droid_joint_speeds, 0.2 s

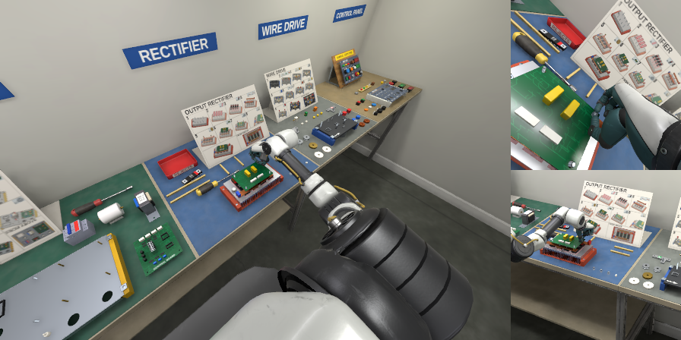R joints 12 39 89 47 -60 -12, 508 -443 80, 8 1 -100, 98 17 8, 1, tips 17 34 106, 19 57 108, 6 44 65, -10 41 57, -22 41 52. Torso joints 447. Base. Head -39 48. Camera 51 -55 698, 52 -42 -75, -63 -77 0

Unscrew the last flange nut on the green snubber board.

[0.58, 0.11, -0.77, 1.25, -0.66, -2.13, 1.00, 0.000, 0.000, 0.000, 0.000, 0.000, 0.000, 0.000, 0.005, -0.010, 0.000, 0.000, 0.000, -0.003, 0.005, -0.009, 0.000, 0.000, 0.000, 0.00, 0.00, 0.00]
